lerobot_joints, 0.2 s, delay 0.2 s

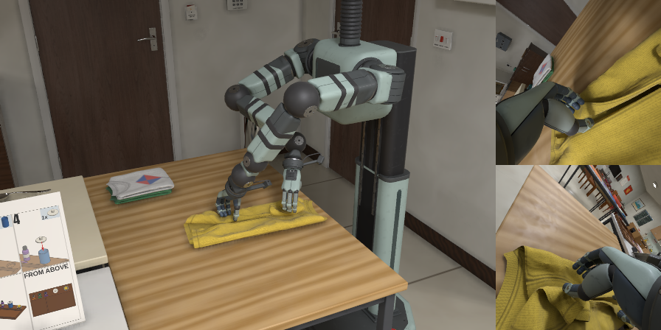R joints 69 8 73 114 44 53 -62, 298 105 54, 0 0 -100, 58 81 0, 29, tips 13 19 104, 18 60 105, 3 60 105, -11 60 102. L joints 97 13 28 86 -8 -11 -87, 486 42 36, 1 1 -100, -19 98 1, 29, tips 13 -19 104, 17 -60 105, 3 -60 105, -11 -60 102. Torso joints 791. Base. Camera 964 1368 832, -34 -85 -41, -92 39 -3
{"right_j1.pos": 68.6, "right_j2.pos": 7.8, "right_j3.pos": 73.1, "right_j4.pos": 114.2, "right_j5.pos": 44.2, "right_j6.pos": 52.8, "right_j7.pos": -61.6, "right_grip.pos": 36, "right_thumb_x.pos": 12.7, "right_thumb_y.pos": 18.5, "right_thumb_z.pos": 104.3, "right_index_x.pos": 17.6, "right_index_y.pos": 60.2, "right_index_z.pos": 105.0, "right_middle_x.pos": 3.5, "right_middle_y.pos": 60.1, "right_middle_z.pos": 104.9, "right_ring_x.pos": -10.8, "right_ring_y.pos": 60.3, "right_ring_z.pos": 102.4, "left_j1.pos": 97.3, "left_j2.pos": 13.0, "left_j3.pos": 27.7, "left_j4.pos": 85.7, "left_j5.pos": -7.6, "left_j6.pos": -10.7, "left_j7.pos": -87.2, "left_grip.pos": 35, "left_thumb_x.pos": 12.5, "left_thumb_y.pos": -18.8, "left_thumb_z.pos": 104.3, "left_index_x.pos": 17.5, "left_index_y.pos": -59.7, "left_index_z.pos": 105.2, "left_middle_x.pos": 2.9, "left_middle_y.pos": -60.1, "left_middle_z.pos": 105.5, "left_ring_x.pos": -10.6, "left_ring_y.pos": -60.0, "left_ring_z.pos": 102.1, "t1.pos": 790.6, "forward.pos": 0.0, "left.pos": 0.0, "turn_left.pos": 0.0}

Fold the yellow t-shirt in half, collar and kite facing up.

{"right_j1.pos": 67.8, "right_j2.pos": 4.2, "right_j3.pos": 75.0, "right_j4.pos": 110.4, "right_j5.pos": 46.5, "right_j6.pos": 52.2, "right_j7.pos": -60.6, "right_grip.pos": 36, "right_thumb_x.pos": 12.8, "right_thumb_y.pos": 18.7, "right_thumb_z.pos": 104.3, "right_index_x.pos": 17.8, "right_index_y.pos": 60.4, "right_index_z.pos": 104.7, "right_middle_x.pos": 3.5, "right_middle_y.pos": 60.4, "right_middle_z.pos": 104.6, "right_ring_x.pos": -10.9, "right_ring_y.pos": 60.0, "right_ring_z.pos": 102.4, "left_j1.pos": 98.1, "left_j2.pos": 15.0, "left_j3.pos": 26.4, "left_j4.pos": 86.0, "left_j5.pos": -8.5, "left_j6.pos": -12.2, "left_j7.pos": -88.4, "left_grip.pos": 35, "left_thumb_x.pos": 12.7, "left_thumb_y.pos": -18.2, "left_thumb_z.pos": 104.5, "left_index_x.pos": 17.8, "left_index_y.pos": -59.8, "left_index_z.pos": 105.8, "left_middle_x.pos": 3.4, "left_middle_y.pos": -60.3, "left_middle_z.pos": 105.1, "left_ring_x.pos": -10.6, "left_ring_y.pos": -60.1, "left_ring_z.pos": 102.0, "t1.pos": 790.5, "forward.pos": 0.0, "left.pos": 0.2, "turn_left.pos": 0.0}
